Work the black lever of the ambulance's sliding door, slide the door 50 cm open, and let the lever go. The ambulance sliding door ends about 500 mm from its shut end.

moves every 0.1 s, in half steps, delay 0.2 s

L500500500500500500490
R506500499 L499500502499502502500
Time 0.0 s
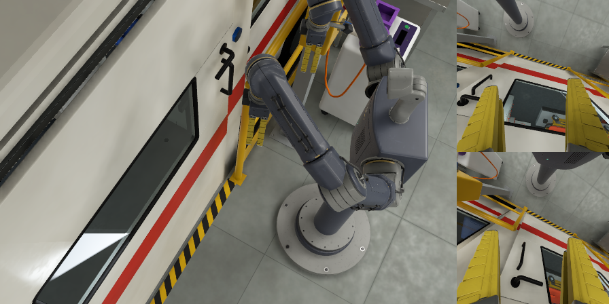C566 R571831489500600500487500401110e599805564 L526813417500600500487500401110e578796361

R514500496 L497502503497506503500
R528500492 L496504507494512508500
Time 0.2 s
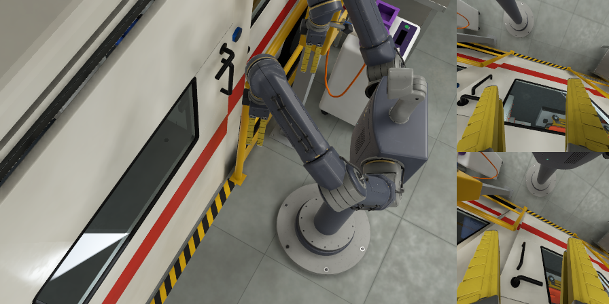C566 R572831489500600500487500401110e599805564 L526813417500600500486500401110e578796361

R540500489 L491506511488518511500
R546500489 L487506515483524517500
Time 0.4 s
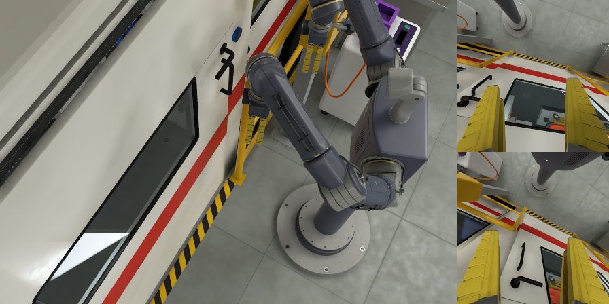C566 R576831487500600500487500401110e600805564 L525814418496600497480496402100e578795362

R546500489 L483506520479532522500
R539500488 L481506523475540524500
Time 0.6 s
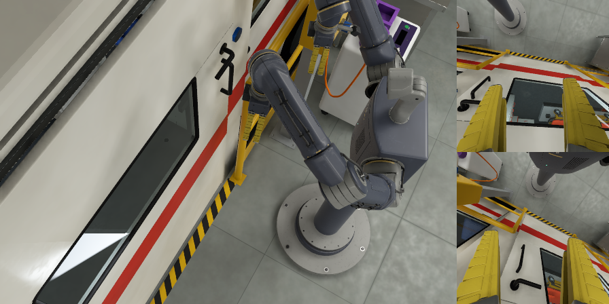C566 R581831486500600500487500401110e600804564 L524815420488599490471487405100e578794364

R530500491 L478506526471544525500
R517500496 L477506528470546527500
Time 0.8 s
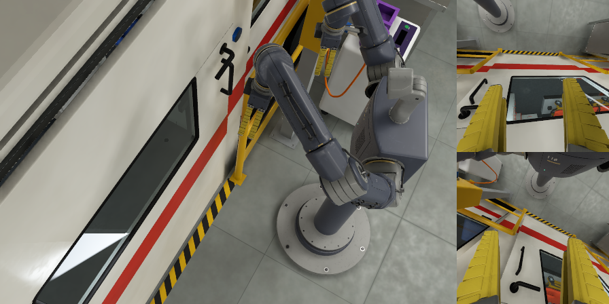C566 R584831485500600500487500401110e601804564 L522815421480597485461478410100e579793366

L476506529470548527500
L476506529468550526500
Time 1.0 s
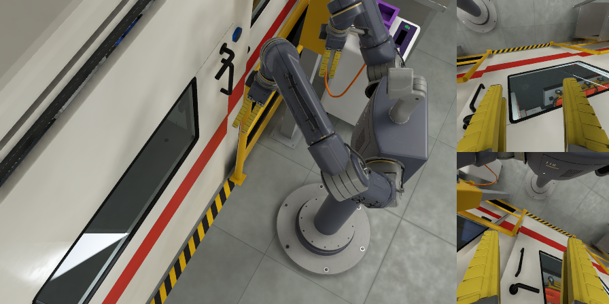C566 R586831485500600500487500401110e601804564 L519816425464591477447460425100e580792368

L476506529467548524500
L479504529468548523500
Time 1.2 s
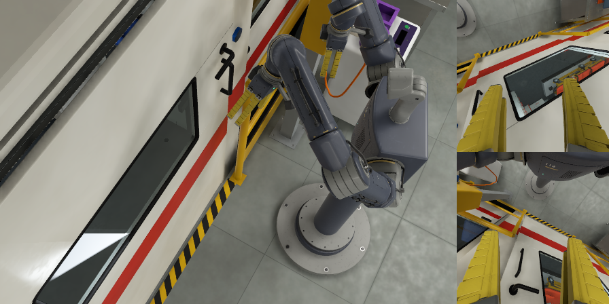C566 R586831485500600500487500401110e601804564 L517817428455586475440450437100e580792369

L480504530469550521500
L482504532468550520500
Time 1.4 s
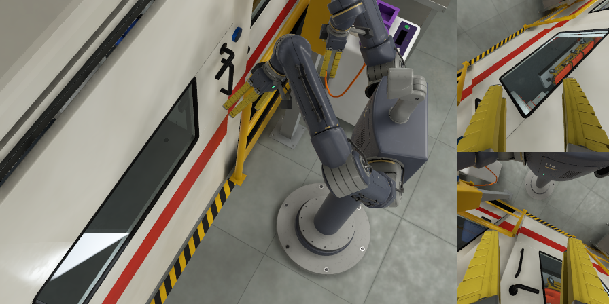C566 R586831485500600500487500401110e601804564 L515817431443578474435438456100e580792369

R500500500 L483506533466550519500
L485506534468550517500
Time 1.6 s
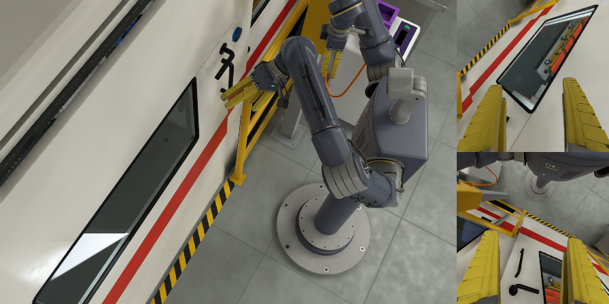C566 R586831484500600500487500401110e601804564 L512818434432570477434429477100e579793368

L486506533469550516500
L488506534469552516500
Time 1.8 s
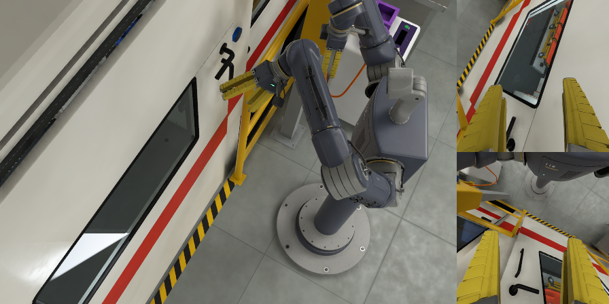C566 R586831485500600500487500401110e601804564 L511818438424562482437423499100e579793367

L491506536467552514500
L494508539469552513500
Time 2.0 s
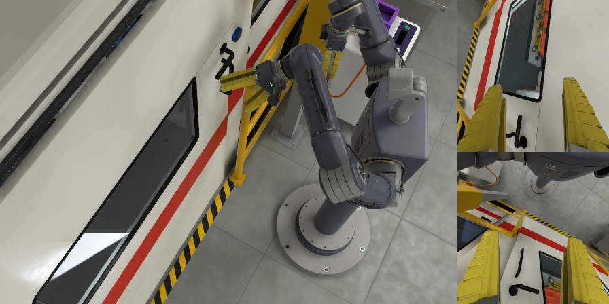C566 R586831485500600500487500401110e601804564 L509819442418556490443420521100e577795364

L497510539470554511500
L499512538468554510500
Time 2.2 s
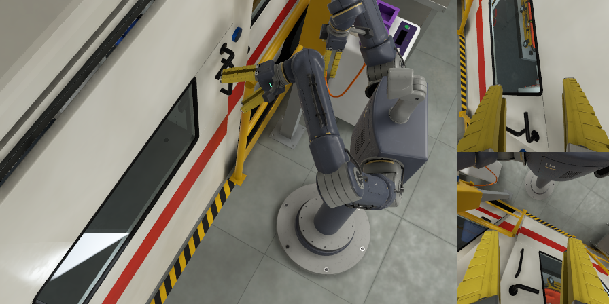C566 R586831485500600500487500401110e601804564 L509820448413550503456422546100e576797362

L502512541468554507500
L506512546469554506500
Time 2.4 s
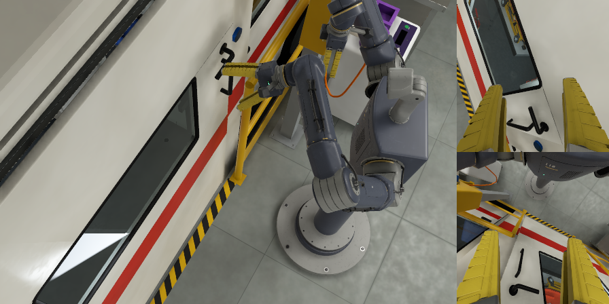C566 R586831484500600500487500401110e601804564 L509821451413548511467426559100e573800359

L509514549469554506500e479522488
L512518551469554503500e477520494
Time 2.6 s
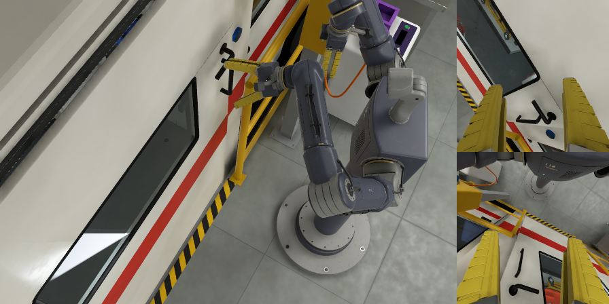C566 R586831485500600500487500401110e601804564 L509822456416548523482434573100e570802357

L515518557469554500500e472522503
L516520562468554497500e469520516
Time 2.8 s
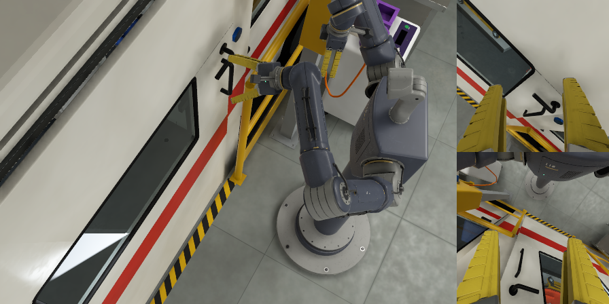C566 R586831485500600500487500401110e601804564 L511824461421551533498443582100e568804357

L518524569470556496500e466516532
L516530581467552493500
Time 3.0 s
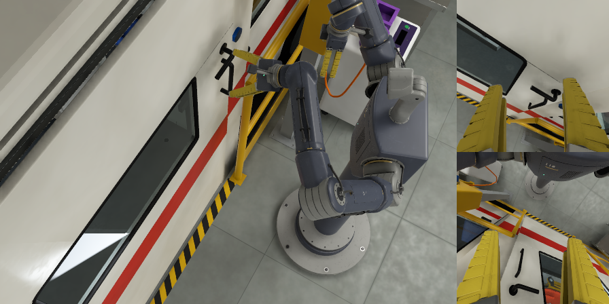C566 R586831484500600500487500401110e601804564 L512826468429556542515454587100e565806358

L509540593464548493500
L498548597461536497500
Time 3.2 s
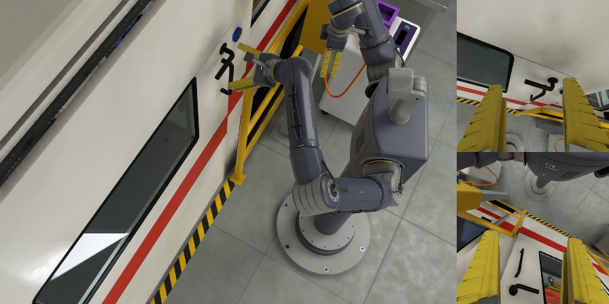C566 R586831484500600500487500401110e601804564 L514829476439563548532464588100e561807364

L484554588463520503500
L481552567470508509500
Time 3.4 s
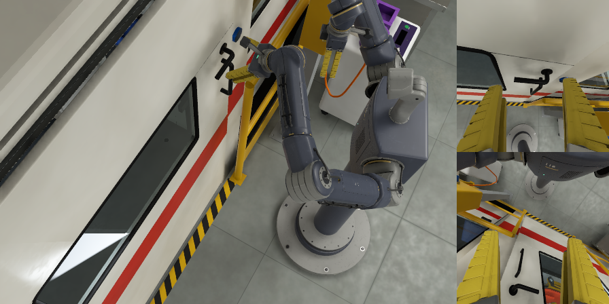C566 R586831485500600500487500401110e601804564 L514835487447571546544476587100e558807376

L479550545475498511500
L481540523481494510500
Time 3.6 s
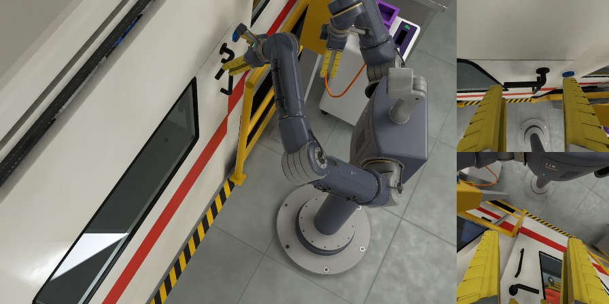C566 R586831485500600500487500401110e601804563 L511842496446575538548490587100e557806387

L487526513488496508500
L493512505493498505500
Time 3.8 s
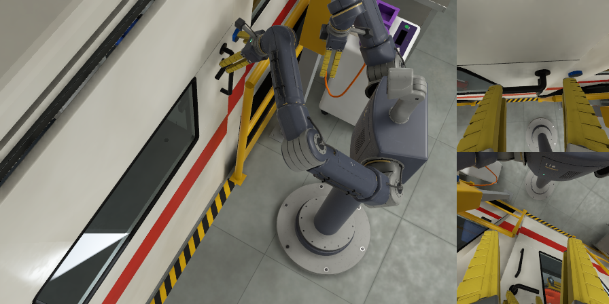C566 R586831485500600500487500401110e601804563 L510845498443576532546497589100e558806394

L497504500499498502500
hold
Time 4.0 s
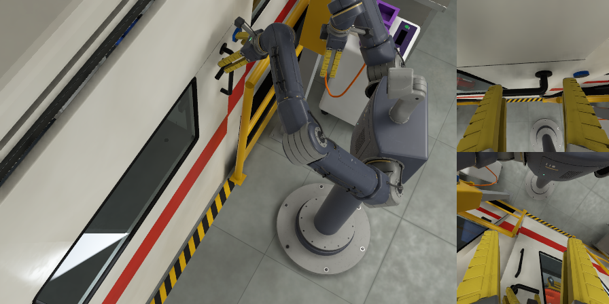C566 R586831485500600500487500401110e601804564 L509847499442576530545500589100e558805396

hold
L497502500500500500482
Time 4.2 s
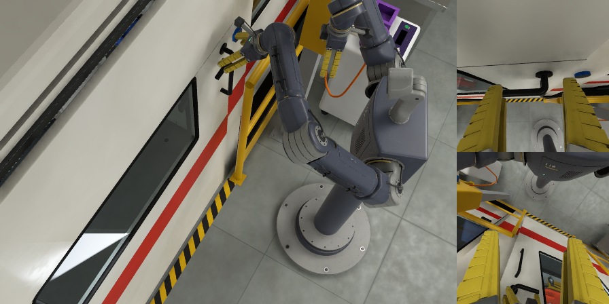C566 R586831485500600500487500401110e601804564 L509847499441575530545500589100e558805396

L491514505
L484526510
L485540508
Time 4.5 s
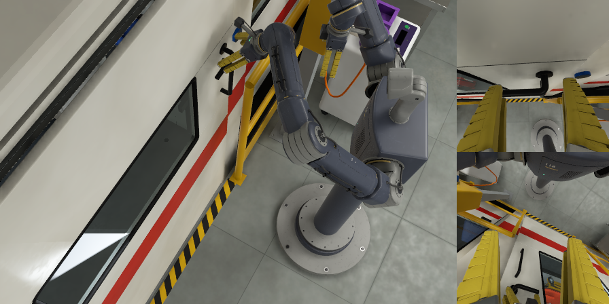C566 R586831485500600500487500401110e601804564 L509847499441575530545500589100e558806397

L492548504
L497554503
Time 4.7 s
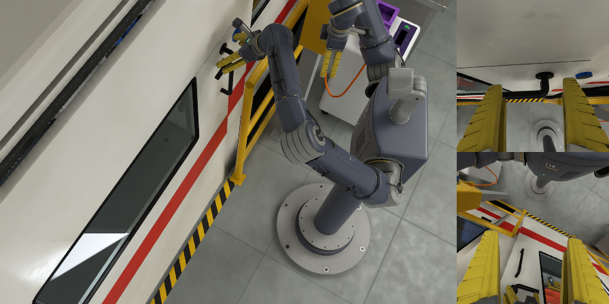C566 R586831485500600500487500401110e601804564 L507851500442576530545500589099e556808398

L498558506
L496550505
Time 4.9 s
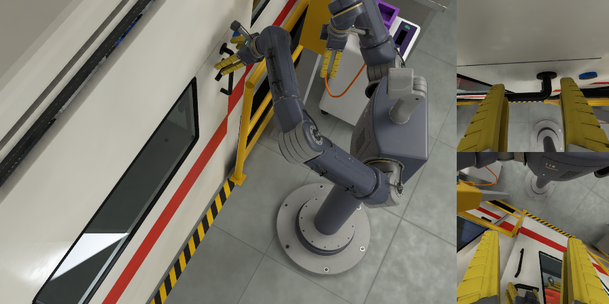C566 R586831484500600500487500401110e601804564 L506855499441575528544501590086e555809398

L493540499
L488528493
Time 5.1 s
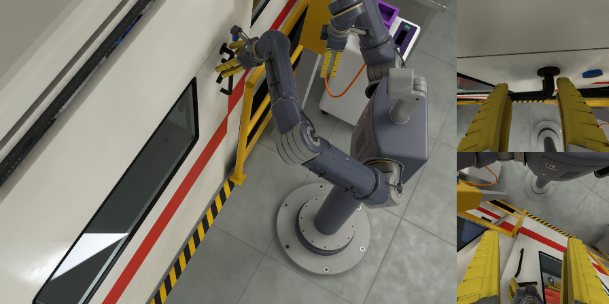C566 R586831485500600500487500401110e601804564 L506860500441575528544502590084e553810398

L486522486
L482516478
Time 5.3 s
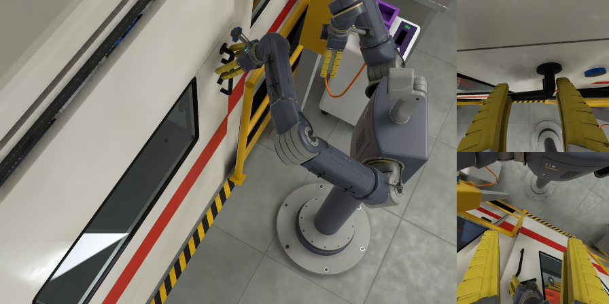C566 R586831485500600500487500401110e601804564 L506863499440575528545502589081e553811397

L475516464
L465514445
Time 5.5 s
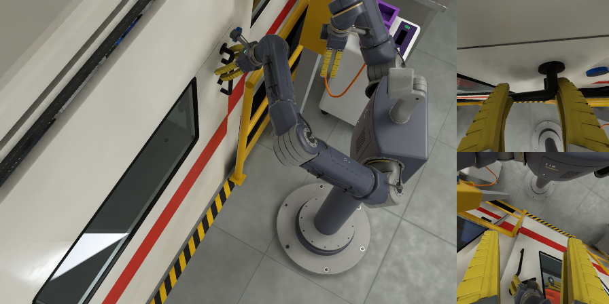C566 R587831485500600500486500401110e601804564 L505863499440575528545502589080e552811396

R497500495 L454514423
L444514404
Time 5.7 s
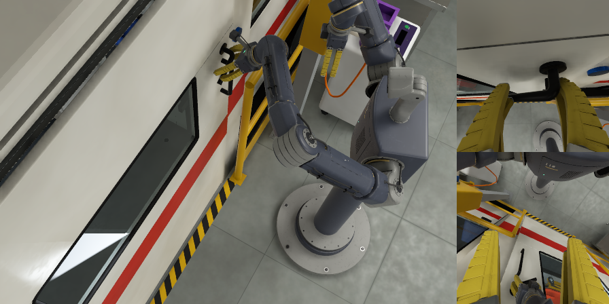C566 R587831486500600499486499401110e601804564 L504863497440575528546503589080e552812394

L438514394e485528402
L434514388
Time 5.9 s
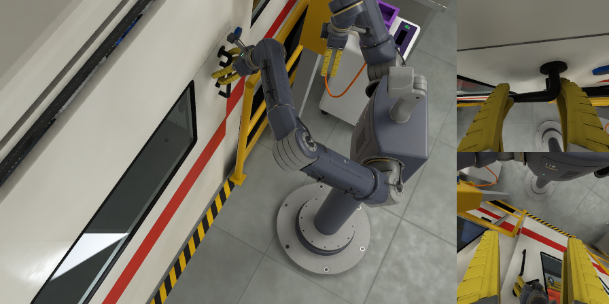C566 R587831485500600499487499401110e601804564 L501863492440575528546504589079e551813388

L434514388508498496504
L436514390
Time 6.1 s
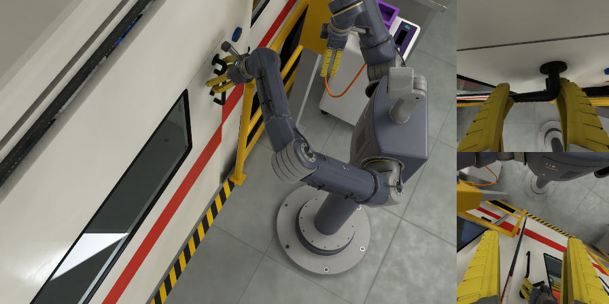C566 R587831485500600500487500401110e601804564 L494863479440575528546504589079e551814379

R498500496 L434514391505498497504
L434514391
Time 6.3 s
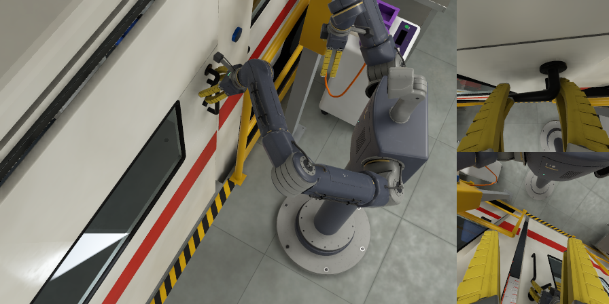C566 R587831485500600500487500401110e601804564 L490863472440575528545503589079e551817370

L434514391
L434514388
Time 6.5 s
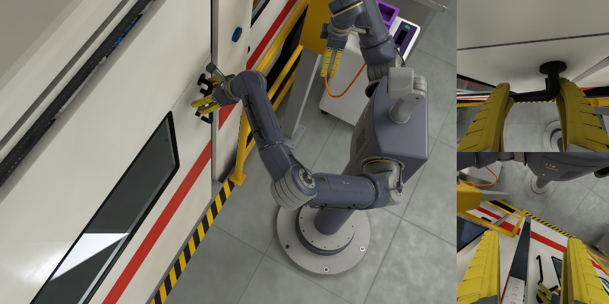C566 R587831485500600500487500401110e601804564 L484863462440575528546504589079e551820363

L433514387e505542421
L433514387e506542427
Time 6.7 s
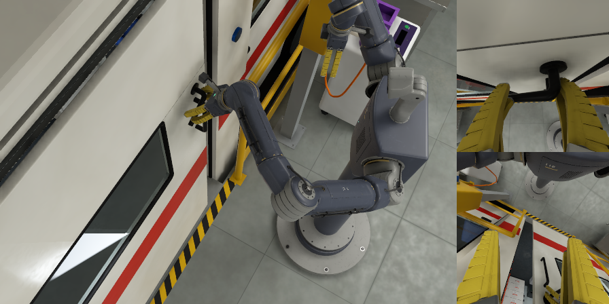C566 R587831485500600500487500401110e601804564 L479863453440575527546504589079e551822356

L433514387e505544431
L434514388e504544436
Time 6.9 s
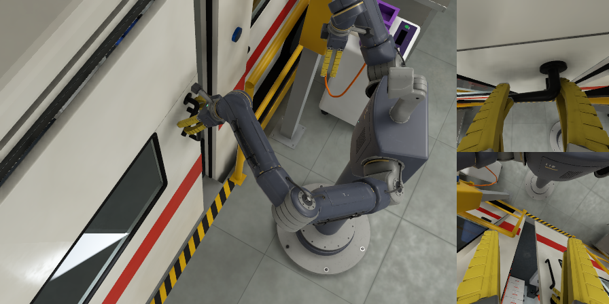C566 R587831485500600500487500401110e601804564 L472863440440575527546504589079e552825350

L434514388e503544443
L434514388508498496500e504544449
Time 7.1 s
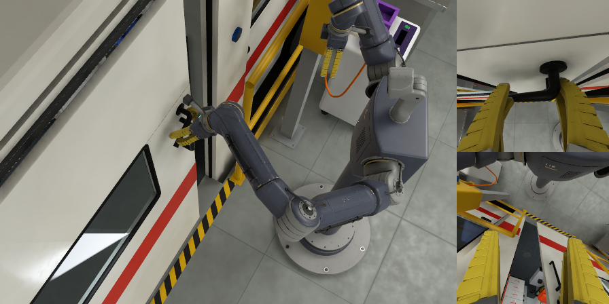C566 R587831485500600500487500401110e601804564 L468863433440575527546504589079e553828345

L434514388
L434514388
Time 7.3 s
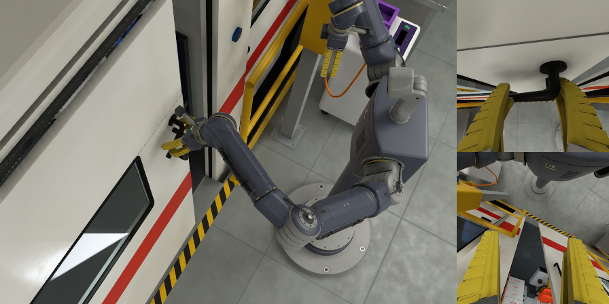C566 R587831485500600500487500401110e601804564 L461863421441576527546504589079e553831341

L436514392
L441514402
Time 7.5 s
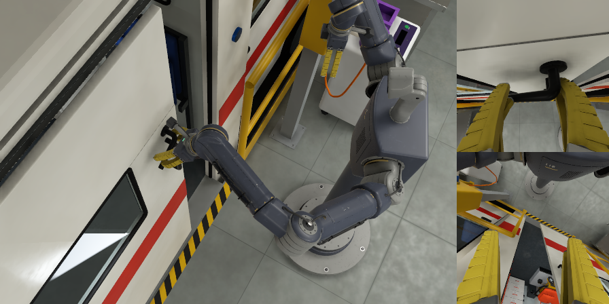C566 R587831485500600500487500401110e601804564 L455863411441576527546504589079e553834338

L448514415
L458514431
